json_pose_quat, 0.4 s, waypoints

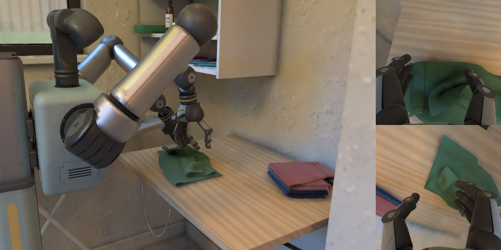R 462 8 128, 17 -2 -98, -51 85 -10, 75, tips 0 -49 145, 23 42 147, 0 44 147, -23 43 147. L 540 217 62, 62 8 -78, 9 -100 -3, 108, tips 0 63 146, 23 -63 147, 0 -62 147, -23 -63 147. Camera -87 -996 499, 44 86 -26, 89 -46 1
{"right": {"position": [0.462, 0.008, 0.128], "rotation": [0.082, -0.270, 0.959, -0.031], "gripper": 0.075, "thumb": [0.000, -0.049, 0.145], "index": [0.023, 0.042, 0.147], "middle": [0.000, 0.044, 0.147], "ring": [-0.023, 0.043, 0.147]}, "left": {"position": [0.540, 0.217, 0.062], "rotation": [0.031, -0.942, -0.036, -0.333], "gripper": 0.108, "thumb": [0.000, 0.063, 0.146], "index": [0.023, -0.063, 0.147], "middle": [0.000, -0.062, 0.147], "ring": [-0.023, -0.063, 0.147]}}

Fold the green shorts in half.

{"right": {"position": [0.470, 0.014, 0.125], "rotation": [0.023, -0.380, 0.925, -0.007], "gripper": 0.068, "thumb": [0.000, -0.045, 0.145], "index": [0.023, 0.041, 0.147], "middle": [0.000, 0.041, 0.147], "ring": [-0.023, 0.041, 0.147]}, "left": {"position": [0.546, 0.212, 0.061], "rotation": [0.036, -0.953, -0.037, -0.299], "gripper": 0.111, "thumb": [0.000, 0.066, 0.145], "index": [0.023, -0.064, 0.146], "middle": [0.000, -0.064, 0.146], "ring": [-0.023, -0.064, 0.146]}}
